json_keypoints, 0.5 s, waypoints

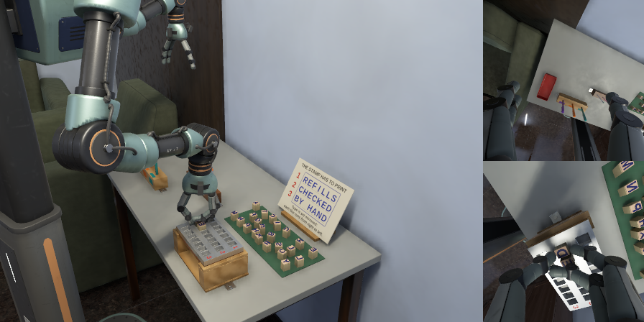R 214 -271 104, -5 4 -100, 71 -70 -7, 6, tips 0 -20 145, 12 18 145, -12 -12 128. L 656 238 375, 0 0 -100, 0 -100 0, 126, tips 0 75 145, 12 -74 147, -12 -74 147. Base. Camera -433 -934 733, 70 56 -44, 62 -78 -1
{"right": {"points": [220.9, -276.5, 223.2, 205.2, -262.5, 104.4, 223.5, -280.5, 102.6], "thumb": [0.0, -19.7, 144.9], "index": [11.5, 18.0, 144.9], "middle": [-11.5, -12.0, 128.1]}, "left": {"points": [656.6, 237.4, 494.8, 656.3, 164.6, 374.7, 656.3, 310.7, 374.9], "thumb": [0.0, 75.1, 145.4], "index": [11.5, -74.1, 146.5], "middle": [-11.5, -74.1, 146.5]}, "base": [0.0, 0.0, 0.000]}

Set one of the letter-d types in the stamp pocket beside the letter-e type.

{"right": {"points": [220.5, -275.9, 227.3, 206.1, -263.5, 108.2, 222.6, -279.4, 106.8], "thumb": [0.0, -17.0, 146.2], "index": [11.5, 17.9, 146.3], "middle": [-11.5, -12.1, 127.9]}, "left": {"points": [656.6, 237.4, 494.4, 656.3, 164.6, 374.3, 656.3, 310.7, 374.6]}, "base": [-0.4, 0.4, 0.000]}
